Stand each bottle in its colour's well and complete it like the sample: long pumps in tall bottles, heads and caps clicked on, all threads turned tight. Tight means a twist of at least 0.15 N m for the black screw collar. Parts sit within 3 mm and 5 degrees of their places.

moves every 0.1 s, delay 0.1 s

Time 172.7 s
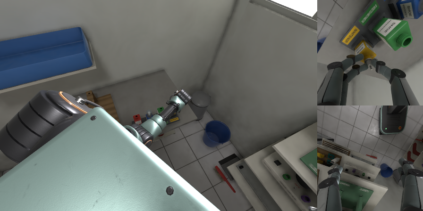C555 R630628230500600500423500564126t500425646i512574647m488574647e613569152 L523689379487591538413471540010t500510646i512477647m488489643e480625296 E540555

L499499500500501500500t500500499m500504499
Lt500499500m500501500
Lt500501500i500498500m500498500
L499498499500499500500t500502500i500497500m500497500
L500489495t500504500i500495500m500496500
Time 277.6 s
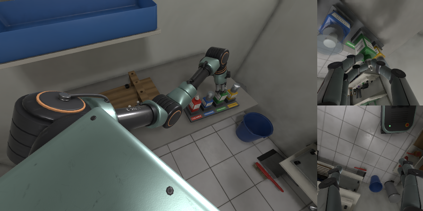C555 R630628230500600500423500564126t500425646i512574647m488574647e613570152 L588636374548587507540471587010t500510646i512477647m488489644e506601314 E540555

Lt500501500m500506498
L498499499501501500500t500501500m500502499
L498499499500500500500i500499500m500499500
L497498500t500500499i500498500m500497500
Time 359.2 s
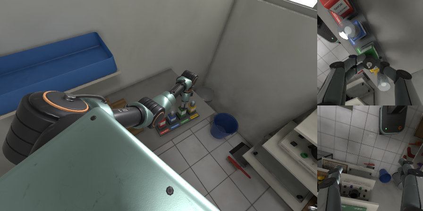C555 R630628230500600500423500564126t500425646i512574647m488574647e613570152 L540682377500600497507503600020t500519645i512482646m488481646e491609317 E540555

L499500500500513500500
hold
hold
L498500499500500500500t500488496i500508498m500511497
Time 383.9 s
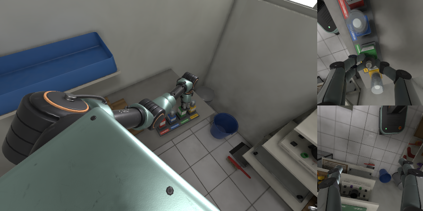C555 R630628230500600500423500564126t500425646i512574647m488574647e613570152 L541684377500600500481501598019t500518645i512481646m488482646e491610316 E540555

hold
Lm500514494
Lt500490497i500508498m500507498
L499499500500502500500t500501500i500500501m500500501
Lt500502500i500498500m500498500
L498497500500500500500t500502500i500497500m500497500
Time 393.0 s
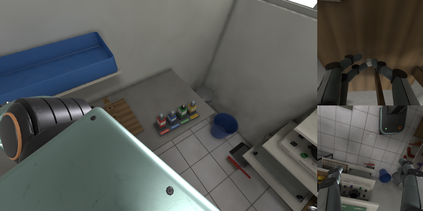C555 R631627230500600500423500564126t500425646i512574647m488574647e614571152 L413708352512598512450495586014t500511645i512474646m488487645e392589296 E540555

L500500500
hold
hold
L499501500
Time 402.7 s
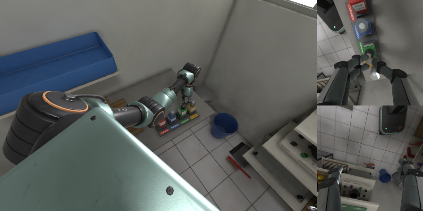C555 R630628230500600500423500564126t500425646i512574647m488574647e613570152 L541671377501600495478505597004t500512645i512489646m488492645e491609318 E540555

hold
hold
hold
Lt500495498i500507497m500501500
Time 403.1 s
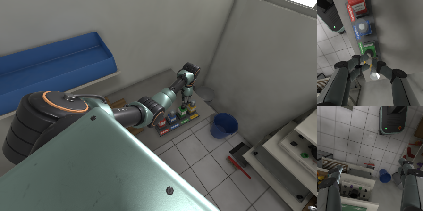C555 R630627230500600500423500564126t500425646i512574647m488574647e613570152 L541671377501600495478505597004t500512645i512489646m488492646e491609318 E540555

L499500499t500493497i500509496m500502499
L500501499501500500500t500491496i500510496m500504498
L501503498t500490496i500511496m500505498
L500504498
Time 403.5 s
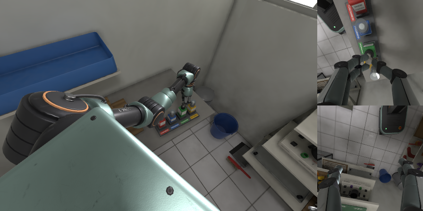C555 R630628230500600500423500564126t500425646i512574647m488574647e613570152 L541672377501600496478504598004t500511645i512489646m488492645e491609317 E540555

L499505499m500504499
L498505500
L498505500
L498505500
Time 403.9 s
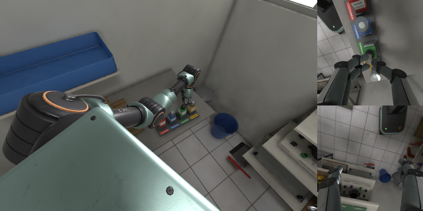C555 R630628230500600500423500564126t500425646i512574647m488574647e613570152 L542674377501600496478504598003t500511645i512489647m488493646e491609317 E540555

L499505500
L499506500i500512495
L498507500t500489495i500513494m500505498
L498509500t500488494i500514494m500506497
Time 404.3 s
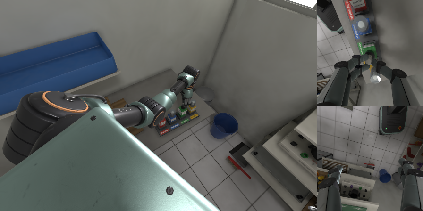C555 R630628230500600500423500564126t500425646i512574647m488574647e613570152 L542676378501600496478504598003t500511645i512489647m488493646e492609318 E540555

L498510500t500487494i500514494
L498511499
L498510499
hold
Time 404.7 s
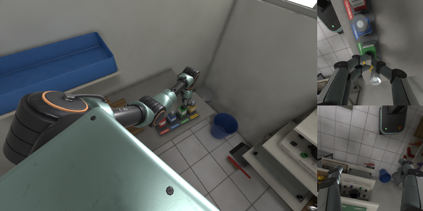C555 R630628230500600500423500564126t500425646i512574647m488574647e613570153 L542678378501600496478504598002t500510644i512488646m488494645e492609319 E540555

L498504499
L498501499
L498499499
Li500516494m500504499
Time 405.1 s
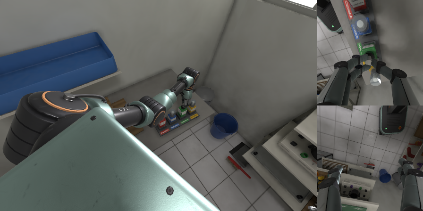C555 R630628230500600500423500564126t500425646i512574647m488574647e613570152 L542678378501600496478504598002t500510644i512488646m488494644e492609318 E540555

hold
hold
L498500499500501499500t500491496i500512495m500503499
Lt500497499i500504499m500501500
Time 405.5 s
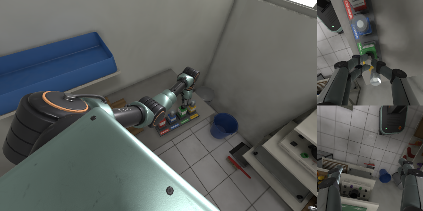C555 R630627230500600500423500564126t500425646i512574647m488574647e613570152 L542677377501600496478504598002t500510645i512488647m488494645e492609318 E540555

Lt500501500i500499500m500499500
L499499500500499500500t500502500i500498500m500498500
L498491500t500503500i500497500m500496500
L496482499500496500500t500504500i500496500m500495500
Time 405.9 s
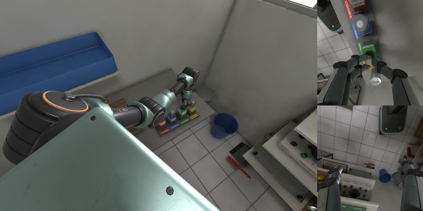C555 R630628230500600500423500564126t500425646i512574647m488574647e613570152 L542677377501600496478504598006t500512645i512486647m488492645e491609317 E540555

L486485498501484499500t500512500i500488499m500484500
L473493495501471498500t500518500i500484499m500479501
L456500493501460499500
L445501492502454499500t500509500
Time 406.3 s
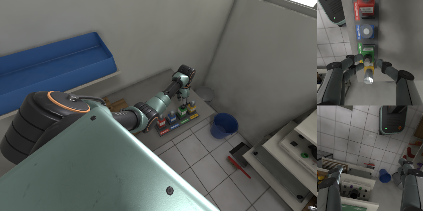C555 R630628230500600500423500564126t500425646i512574647m488574647e613570152 L534672376504600498452503588035t500527645i512473646m488475646e485614314 E540555

L437502490503451500500i500497500
L436502489503451500500
L438501490504454501500
L437501490505455501500
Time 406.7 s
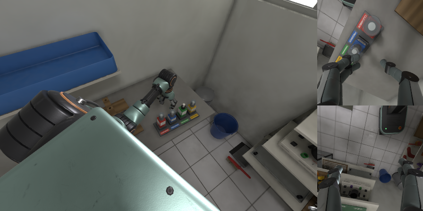C555 R630627230500600500423500564126t500425646i512574647m488574647e613570152 L510673372503600505407501537046t500532645i512469646m488470646e463624307 E540555

L436502490506455501500
L437502490506457501500
L437502490507459502500
L437501490509461502500
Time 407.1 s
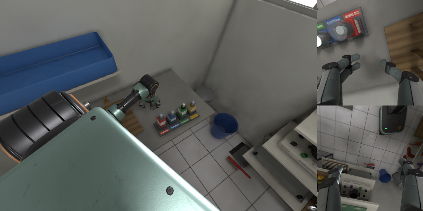C555 R630627230500600500423500564126t500425646i512574647m488574647e613570152 L484674368495599514403498476046t500532645i512469646m488469646e436623302 E540555

L436502490510462503500
L437502489510463504500
L437502489510466505500
L438503490510469505500
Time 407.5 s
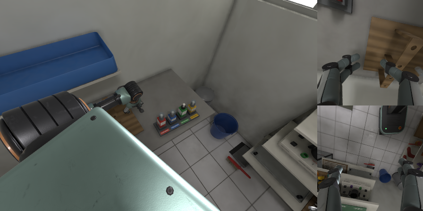C555 R631627230500600500423500564126t500425646i512574647m488574647e614570152 L458675364480596521429501430046t500532645i512469646m488469646e412611300 E540555

L439504490509471506500
L438506490508473507500
L440508489507476507500
L439510489506478508500
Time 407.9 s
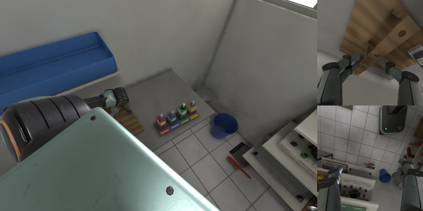C555 R631627230500600500423500564126t500425646i512574647m488574647e614571152 L432677360463590522461507408046t500532645i512469646m488469646e397594302 E540555

L439513489504480508500
L440516489502482508500
L442518489501484506500
L442520488499485505500
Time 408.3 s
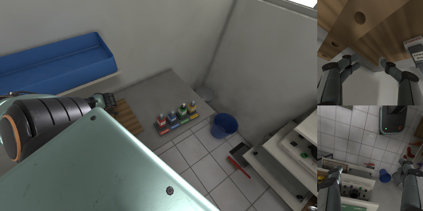C555 R631627230500600500423500564126t500425646i512574647m488574647e614571152 L407683355448584514487509401046t500532645i512469646m488469646e392585303 E540555

L441522488498486503500
L442523488498486501500
L444522490498486498500
L449520491497487495500
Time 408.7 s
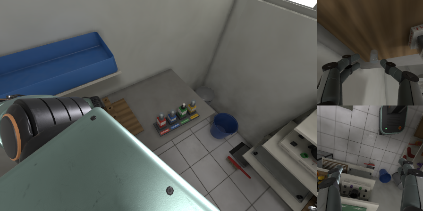C555 R631627230500600500423500564126t500425646i512574647m488574647e614571152 L383693351444583501508506400046t500532645i512469646m488469646e392586301 E540555

L462516494497490494500
L476512497498493495500
L489506498
L497502498500499499500
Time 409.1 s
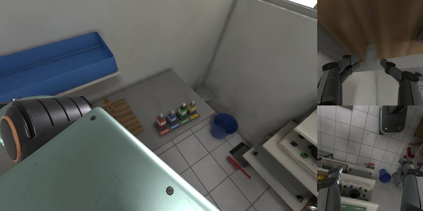C555 R631627230500600500423500564126t500425646i512574647m488574647e614571152 L369699348451587490522501402046t500532645i512469646m488469646e394590300 E540555

hold
hold
hold
hold
hold
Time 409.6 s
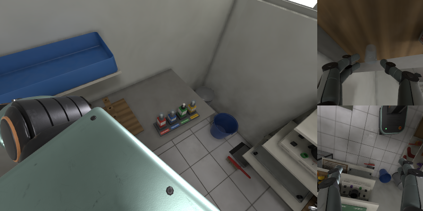C555 R631627230500600500423500564126t500425646i512574647m488574647e614571152 L369700348451587490522501402046t500532645i512469646m488469646e394590300 E540555

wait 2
L495505497
L490511494
L489515494
L491513496
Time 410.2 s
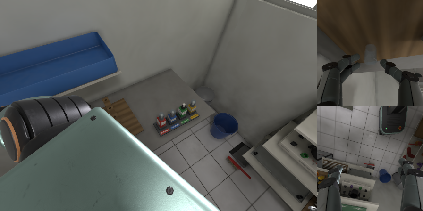C555 R631627230500600500423500564126t500425646i512574647m488574647e614571152 L367701347451587490522501402046t500532645i512469646m488469646e395592299 E540555

L495508498
hold
hold
hold
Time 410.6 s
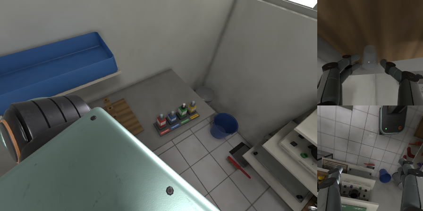C555 R631627230500600500423500564126t500425646i512574647m488574647e614571152 L364706346451587490522501402046t500532645i512469646m488469646e397596298 E540555

Lt500492500i500508500m500508500
Lt500489500i500511500m500511500
Lt500489500i500511500m500511500
Lt500499500i500501500m500501500
Lt500493497i500504498m500505498
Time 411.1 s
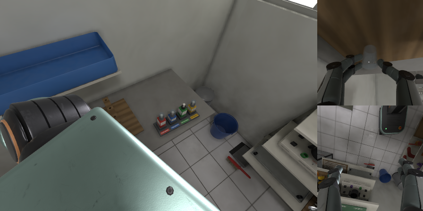C555 R631627230500600500423500564126t500425646i512574647m488574647e614571152 L364706346451587490522501402032t500525646i512476647m488476647e397596299 E540555

Lt500485494i500510496m500510496
Lt500482493i500513496m500514496
Lm500513496
L501495500500501500500t500482494i500514496m500515496
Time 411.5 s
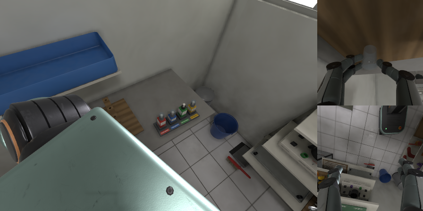C555 R631627230500600500423500564126t500425646i512574647m488574647e614571152 L364706346451587490522501402030t500524645i512477646m488477646e397596298 E540555

L503487501500503501500
L513478502498507503500
L528472504495514505500
L542468507493519505500
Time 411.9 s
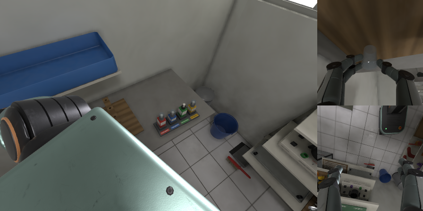C555 R631627230500600500423500564126t500425646i512574647m488574647e614571152 L367701347449586492517500401029t500523645i512477646m488477646e394592299 E540555

L550468508493521505500
L554468508494521504500
L555469509495521503500
L555470509495520502500
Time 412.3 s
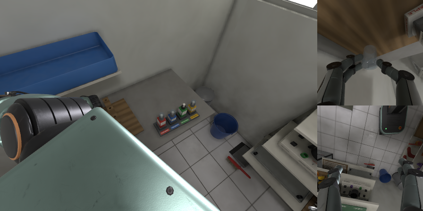C555 R631627230500600500423500564126t500425646i512574647m488574647e614571152 L386688350442582500488492401029t500523645i512477646m488477646e391583303 E540555

L556472508496520501500
L555474508497520500500
L558475509497521499500
L557478509498520497500
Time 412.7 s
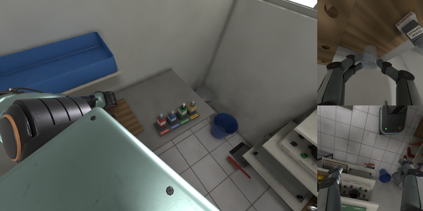C555 R631627230500600500423500564126t500425646i512574647m488574647e614571152 L407678354442581511463486408029t500523645i512477646m488477646e393584305 E540555

L559481509498521496500
L558484509498521495500
L560486510498521494500
L560488510499522494500
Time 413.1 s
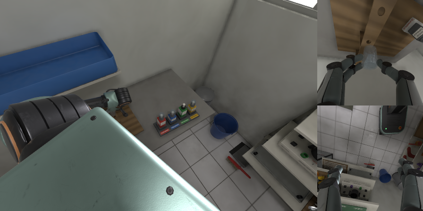C555 R631627230500600500423500564126t500425646i512574647m488574647e614571152 L431669359451584524437485423029t500523645i512477646m488477646e399597301 E540555

L560489510499522494500
L561490510500522494500
L560491509500522495500
L559492509500522495500
